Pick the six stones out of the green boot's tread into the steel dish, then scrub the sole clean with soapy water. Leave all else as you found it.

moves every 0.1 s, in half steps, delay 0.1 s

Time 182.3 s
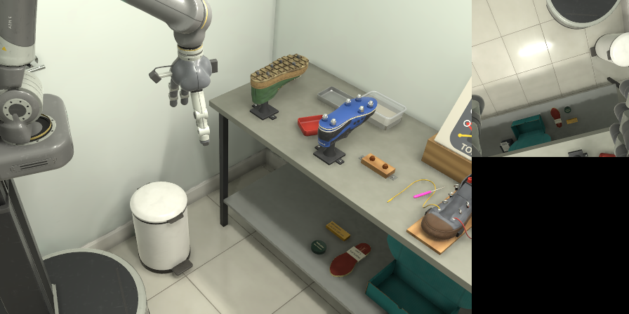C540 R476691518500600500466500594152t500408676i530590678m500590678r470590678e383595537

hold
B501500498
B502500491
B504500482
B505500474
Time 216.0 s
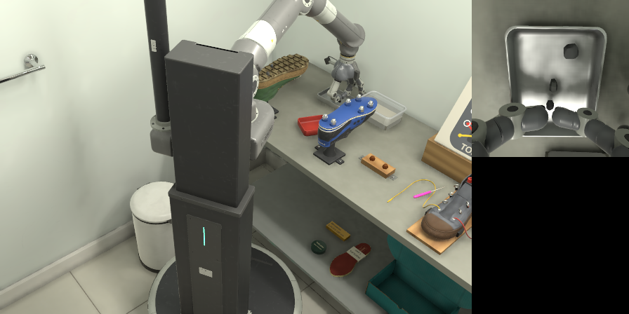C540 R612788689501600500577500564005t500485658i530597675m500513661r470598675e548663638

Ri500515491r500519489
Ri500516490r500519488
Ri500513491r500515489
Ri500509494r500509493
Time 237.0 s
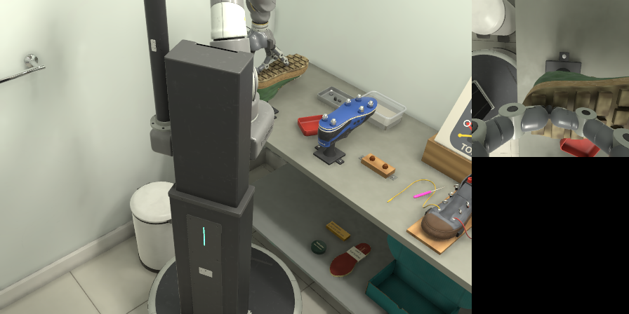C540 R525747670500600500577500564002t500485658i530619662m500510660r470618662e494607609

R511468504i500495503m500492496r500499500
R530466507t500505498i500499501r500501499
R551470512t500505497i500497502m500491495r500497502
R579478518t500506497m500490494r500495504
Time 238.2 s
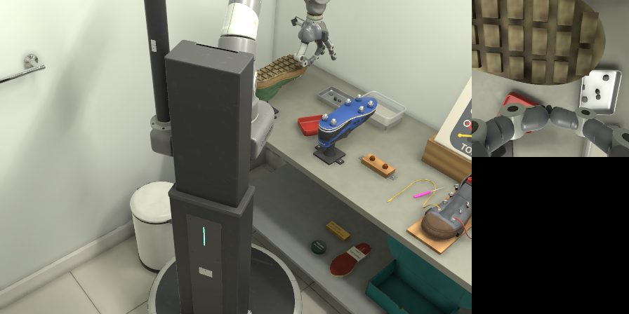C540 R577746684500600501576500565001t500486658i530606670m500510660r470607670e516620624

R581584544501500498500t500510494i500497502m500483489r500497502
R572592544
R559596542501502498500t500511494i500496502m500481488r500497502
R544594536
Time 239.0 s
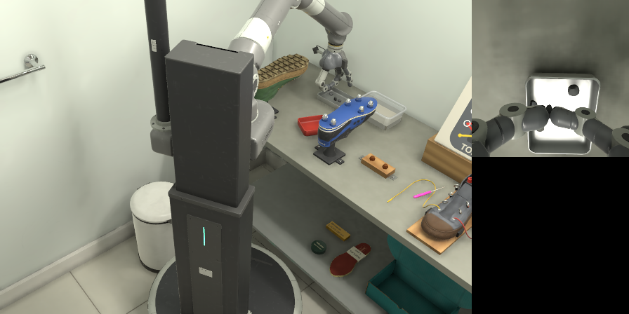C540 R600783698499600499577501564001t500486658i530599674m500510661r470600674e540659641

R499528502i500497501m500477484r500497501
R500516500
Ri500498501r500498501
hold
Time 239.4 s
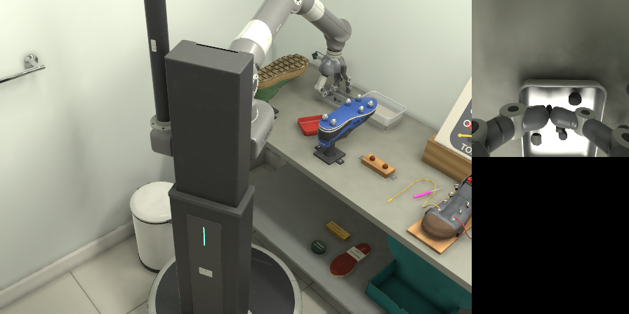C540 R600788699500600500577500564001t500486658i530596675m500510661r470597675e541664642

hold
Rt500507496m500488493
Rt500500499i500501500m500499500r500501500
Rt500498500m500501500
Rt500497500m500503500
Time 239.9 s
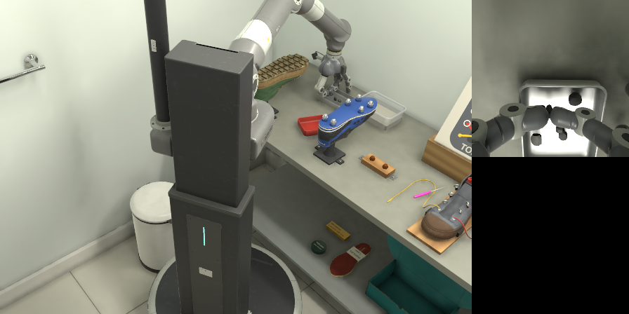C540 R600788699500600500577500564001t500486658i530596676m500510661r470596676e541663642

Rt500496500m500505500
Rt500491500i500510494m500510500r500510494
Rt500494500i500517490r500517490
Ri500522486m500506499r500516490
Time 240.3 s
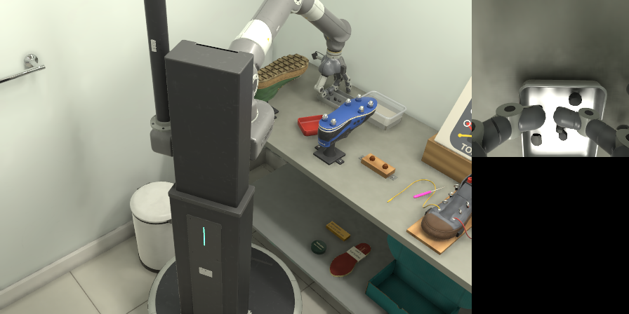C540 R600788699500600500577500564010t500481658i530598675m500515661r470598675e541663642

Ri500517488r500515490
Ri500511491r500511492
Ri500506495r500509493
Ri500504497r500506495
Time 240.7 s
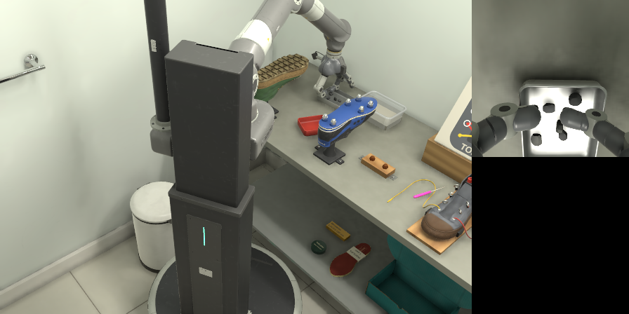C540 R600788699500600500577500564020t500477658i530620660m500521660r470618662e541663642

hold
R500498500
R500490500
R500478500
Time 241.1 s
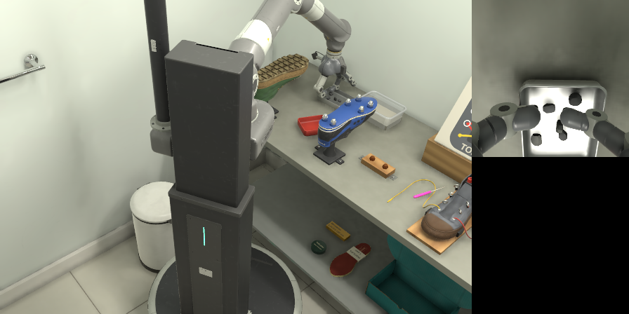C540 R600788699500600500577500564020t500477658i530625657m500521660r470624657e541663642

R499460502500506500500
R503442504500516500500
R505442507502530501500
R505458512502546501500
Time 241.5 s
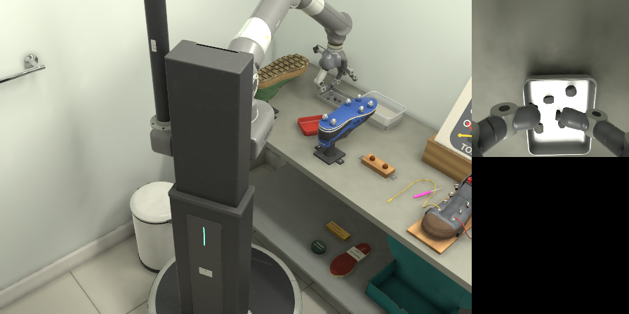C540 R600780699500600500580500560020t500477658i530624657m500521660r470624657e539658641

R505476516502554501500
R501486523502556501500e485518515
R496492528502556501500e482522515
R489496533504554502500e485522515
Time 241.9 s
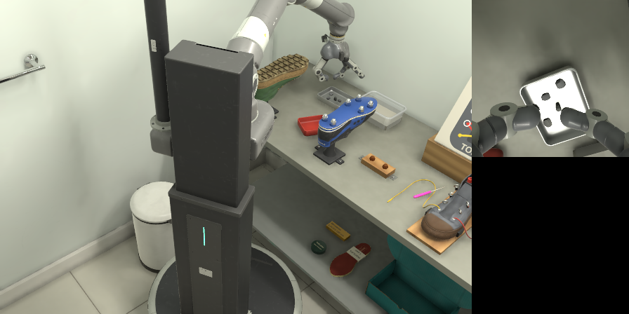C540 R601773703500600502597500524020t500477658i530624657m500521660r470624657e536658643

R480494541504554502500
R471494548504556500500
R458492557504556500500
R444494561504554500500
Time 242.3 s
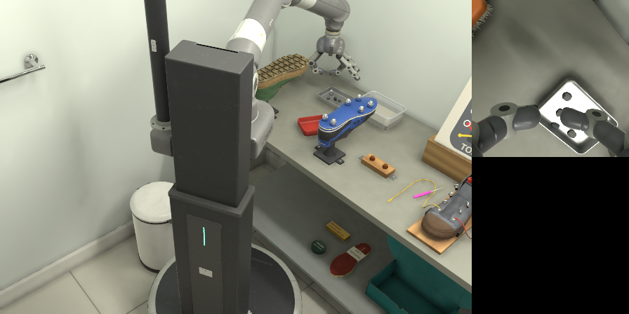C540 R597771712500600505598501481020t500477658i530624657m500521660r470624657e531663646

R435492565504554500500
R430494566504554500500
R432498563506550501500
R438506555506544501500
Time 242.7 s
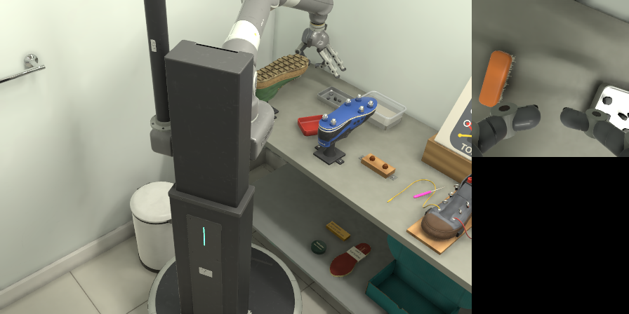C540 R583770726502600507581503442020t500477658i530624657m500521660r470624657e521668650

R455514541504532500500
R473520524503518499500
R488518509502508501500
hold
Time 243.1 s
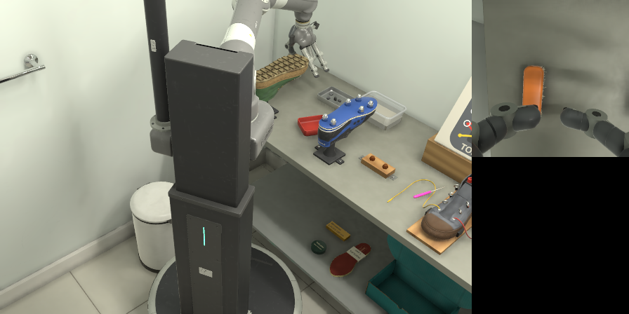C540 R572773735504600509564504423020t500477658i530624657m500521660r470624657e515673652

hold
hold
R499500502t500497503i500499501m500502503
Rt500483514i500491507m500517513
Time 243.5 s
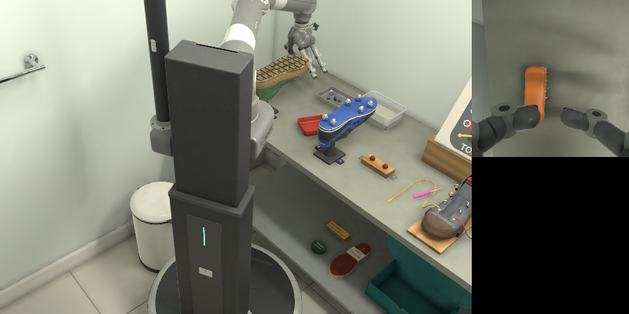C540 R572774735503600509563505423020t500477658i530624657m500521660r470624657e515674652

Rt500460521i500480514m500542520
R501500498t500444516i500472518m500557515
Rt500446505i500475514m500550505
Rt500468499m500529498
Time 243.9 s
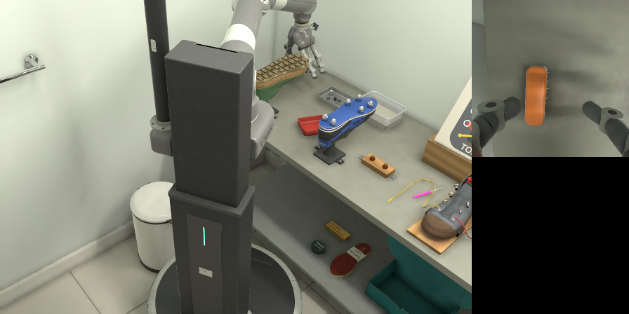C540 R572774736503600509563505423093t500444679i530607670m500560681r470624657e515674652

Rt500483496m500513497
Rt500493498
Rt500495498
R496502503t500506499i500491500m500492500
